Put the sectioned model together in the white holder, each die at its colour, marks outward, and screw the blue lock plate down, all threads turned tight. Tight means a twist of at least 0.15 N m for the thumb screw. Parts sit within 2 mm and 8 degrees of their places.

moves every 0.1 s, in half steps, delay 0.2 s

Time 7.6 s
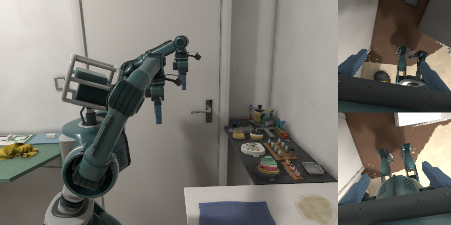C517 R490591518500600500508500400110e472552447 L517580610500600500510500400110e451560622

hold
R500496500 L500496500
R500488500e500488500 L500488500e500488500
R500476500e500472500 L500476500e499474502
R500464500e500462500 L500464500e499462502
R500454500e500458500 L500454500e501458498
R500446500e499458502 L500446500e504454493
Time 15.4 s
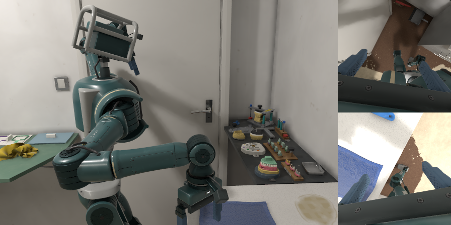C517 R524629410500600500424500435110e449583409 L460557603527595516533507406110e395529645

B536524579
B537524580
B538524580
B537524580
B536524579
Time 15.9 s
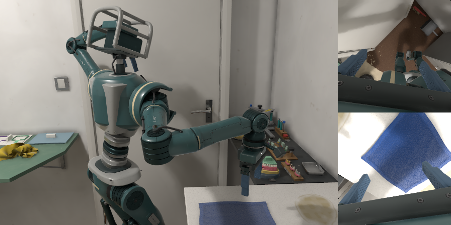C517 R568629462500600500447500415110e497583439 L451557628521595524559507419110e376529649

B535523576
B534522572
B532520568
B529519564
B527517558
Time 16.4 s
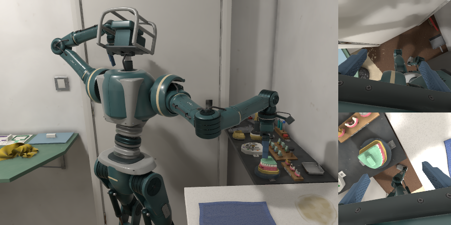C517 R596629525500600500474500403110e535583483 L435557649513595529580507440110e357529647

B524515551
B521512544
B517510536
B513508528
B509506520
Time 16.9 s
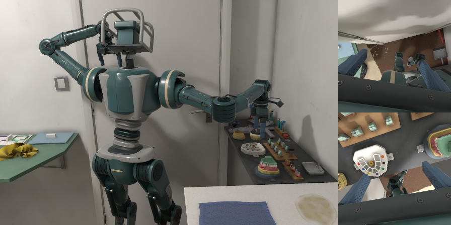C517 R603629574500600500496500400110e553583519 L420557661507595531591507459110e344529642

B505503511
hold
hold
hold
hold
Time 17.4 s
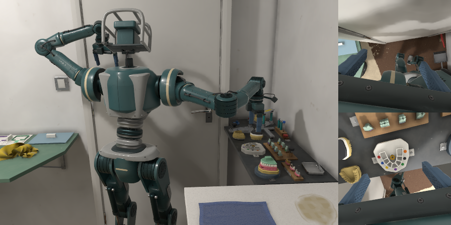C517 R604629589500600500502500400110e557583531 L414557664505595531593507465110e341529640

hold
R508506502500516500492
R519512503500534500476
R531516504500554500500e517504515
R539522506500570500474e522506520
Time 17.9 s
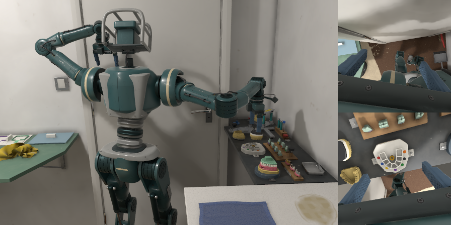C517 R604630589500600500497500400105e557583531 L414557664505595531593507465110e341529640

R542524505500578500500e522502520
R544524506500580500475e524502523
R543524508500582500500
R544526506500582500476
R542526505500578500500
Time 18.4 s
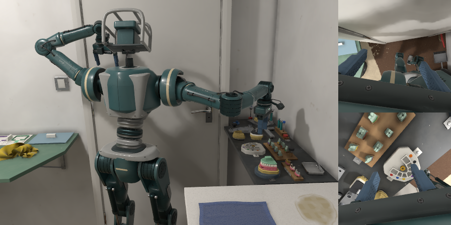C517 R615636590499600500437499422062e563584537 L414557664505595531593507465110e341529640

R539524506500574500484e518504522
R533522505501562498500
R527524504501548498497
R517528502500532500500
R510528503500518500500
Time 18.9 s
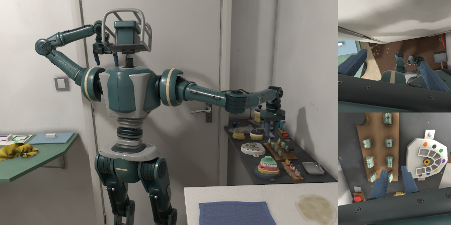C517 R626643592499600500402499482029e569583543 L415557664505595531593507465110e341529640

R504518502
R500506500
hold
R500500500500500500500
R500502500
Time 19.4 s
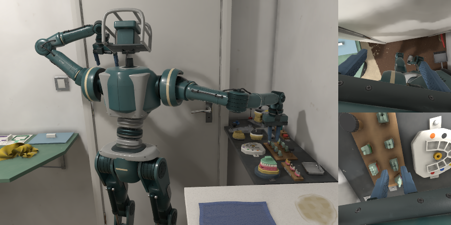C517 R628648592499600500400499499026e571583546 L415557664505595531593507465110e341529640

R498512499
R496520498
R498522499499500497500
R500518500499500497497
R500512500500500500500e498506499
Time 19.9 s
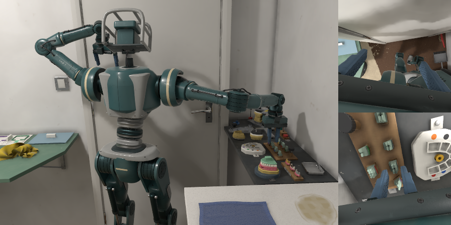C517 R628651592499600500400499499026e571583545 L415557664505595531593507465110e341529640

R500508500500500500477e498508499
R500504500500500500500
hold
hold
R500498500
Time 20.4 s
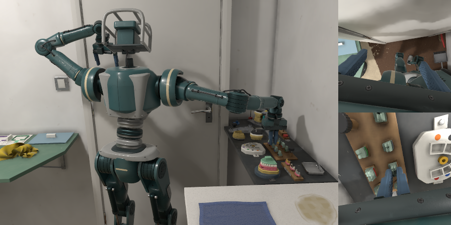C517 R628654592500600500400500499010e571584546 L415557664505595531593507465110e341529640

R500480500
R498460499
R496446498500496500500
R495442497500490500500
R488456497500478500500
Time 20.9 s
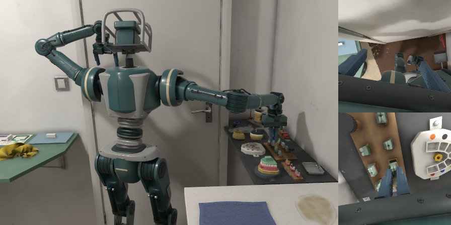C517 R628648592500600500400500498010e571583545 L415557664505595531593507465110e341529640

R479476492499464502500e486508484
R470490489499446502500
R461498488500430500500
R456500485500422500500e469500467
R454500484500418500500e468504469
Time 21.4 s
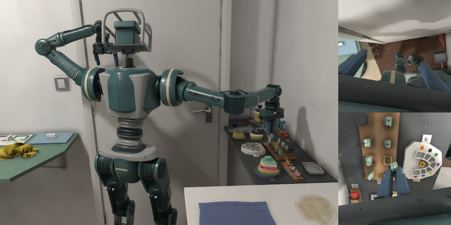C517 R622639590500600500407500464010e567584541 L415557664505595531593507465110e341529640

R454500484500418500500e469504472
R453500486499420502500e472498475
R460500487499428502500e475498479
R468502489500440500500e478498482
R478514491500458500500e482504487
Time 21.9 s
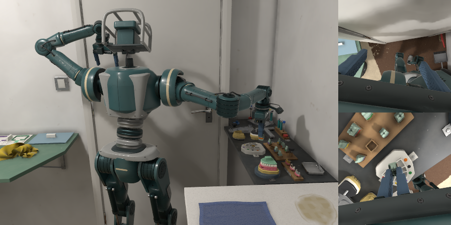C517 R609639586500600500458500409010e559584532 L415557664505595531593507465110e341529640

R487526496500474500500
R496534498500488500500
R501534498
R502522501
hold
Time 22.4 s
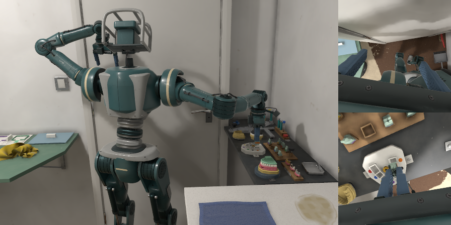C517 R605645584500600500486500401010e555584529 L415557664505595531593507465110e341529640

R500500500
hold
R500500500
R502506501
R503510499
R503508499
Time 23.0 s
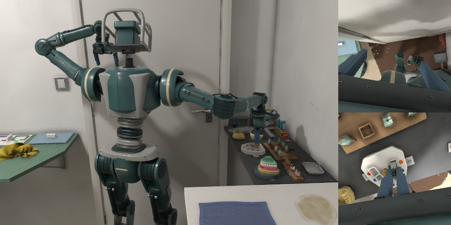C517 R605647585500600500486500401010e555584530 L415557664505595531593507465110e341529640

hold
R500506500
R500508500
R500508500
R500508500
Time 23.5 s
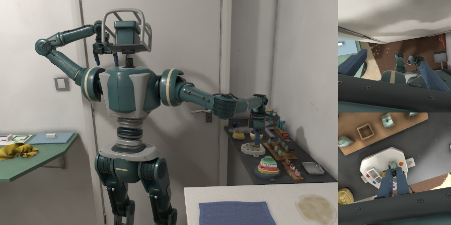C517 R606650584500600500486500401010e555584530 L414557664505595531593507465110e341529640

hold
hold
hold
R502502501500498500510
R502502501500498500509
hold
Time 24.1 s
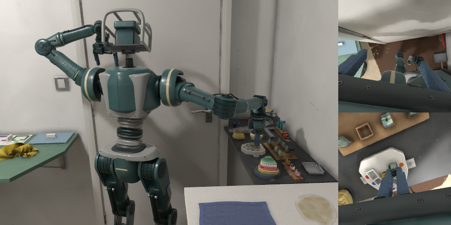C517 R606651584500600500486500401010e555584530 L414557664505595531593507465110e341529640

R500500500
R501488498500502500500e496508498
R501470498500504500500
R507464495500514500500
R515472487499528502500
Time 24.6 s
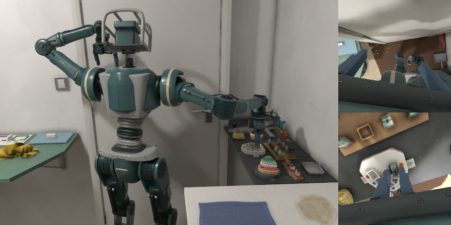C517 R606649584500600500485500401019e555585530 L415557664505595531593507465110e341529640

R527484482501546503503
R537494474500566500500e506504505
R545498468500580500500e509510509
R548500466500586500500e511510510
R549502464498588499503e513504511
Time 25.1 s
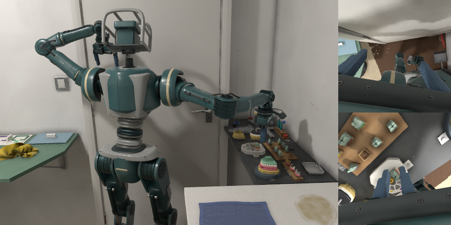C517 R613644579499600500445499416022e556584531 L415557664505595531593507465110e341529640

R548500466498588499500e513500511
R544500470501580498500e513498511
R535504475501564498500e511502510
R525514481500546500500e509504509
R514526489498526499500e509508509
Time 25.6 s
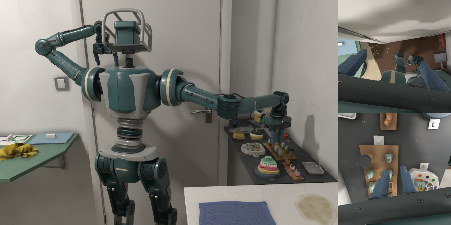C517 R625644570500600500402500481025e560585534 L415557664505595531593507465110e341529640

R507524495498512499500
hold
hold
hold
R500512500
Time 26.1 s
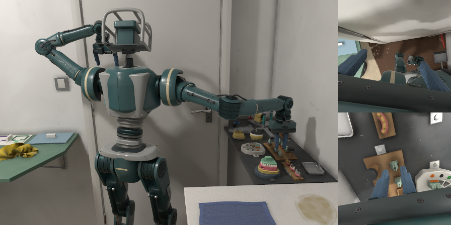C517 R628648568500600500400500499025e561587535 L415557664505595531593507465110e341528640

R499522502
R499522502
R500518500
R500512500
R500508500500500500476
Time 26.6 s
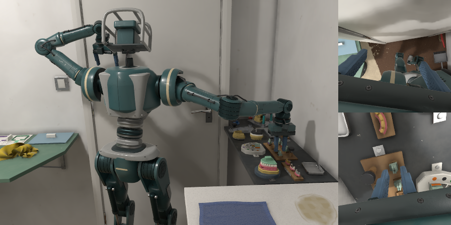C517 R628652568500600499400500499025e562587536 L415557664505595531593507465110e341528640

hold
hold
hold
hold
hold
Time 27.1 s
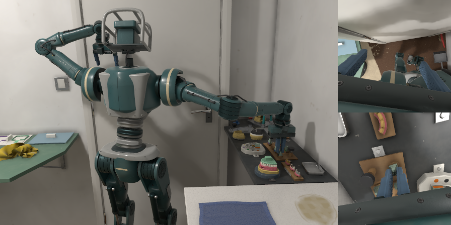C517 R628654568500600500400500499010e562587536 L415557664505595531593507465110e341528640

R500496500
R500478500
R498458499
R495446502500496500500e493492492
R491444505500490500500e493494492
R481458511500476500500e493496492
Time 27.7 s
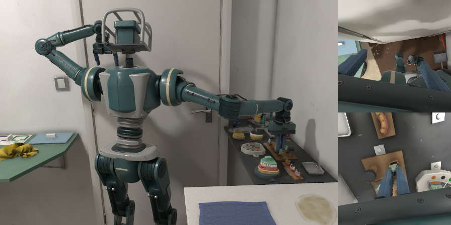C517 R628649568500600500400500498010e561586535 L415557664505595531593507465110e341528640

R468476520500462500500e489500490
R452490530500442500500e481498484
R439498539500424500500e479500483
R431502542499414502500e479498483
R430502543501412503500e484496488
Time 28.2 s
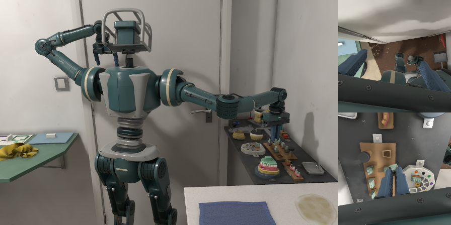C517 R621639573500600500405500468010e558585532 L415557664505595531593507465110e341529640

R435500542501420503500e484500488
R445502535500432500500
R461512525500452500500
R478522514501470503500
R493532505502486501500
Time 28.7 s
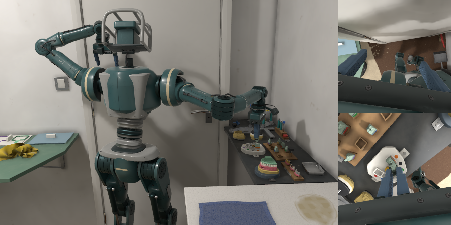C517 R603639584500600500454500411010e553584528 L414557664505595531593507465110e341529640

R499538502e501508503
R501524498500500500500e503506504
R501508498e500502500
Re500500500
hold
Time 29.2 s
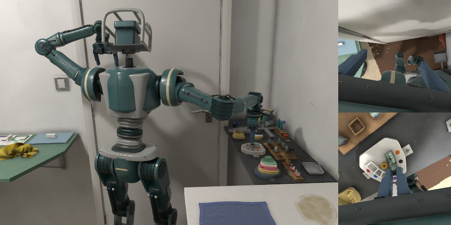C517 R600647586500600500467500406010e553585528 L415557664505595531593507465110e341529640

R502500501
R502506501
R502512501
hold
R503504499
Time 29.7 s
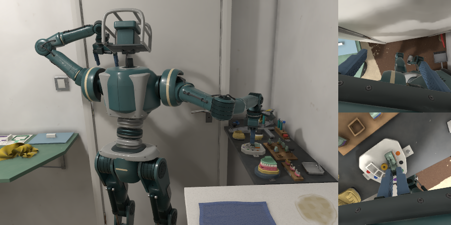C517 R601648586500600500467500406010e553585528 L415557664505595531593507465110e341529640

R502504501
R500508500
R500508500
R500508500
hold
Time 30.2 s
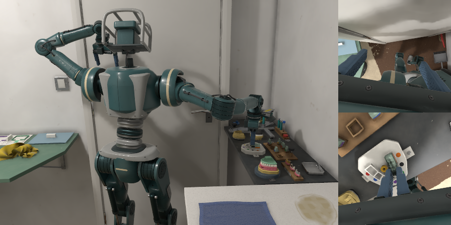C517 R601650586500600500467500406010e553585529 L415557664505595531593507465110e341529640

hold
hold
R500500500500500500510
R502500501498500499509
hold
hold
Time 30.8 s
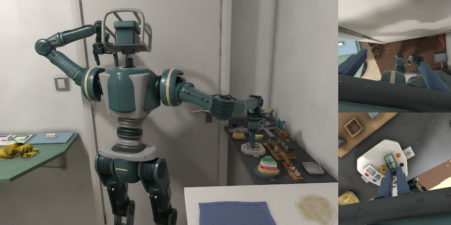C517 R601651586499600500467500406014e554585529 L414557664505595531593507465110e341529640

R501492498502502501500
R501474498e496502498
R510466498500510500500e500502500
R523470498500520500500e508504506
R543480494500536500503
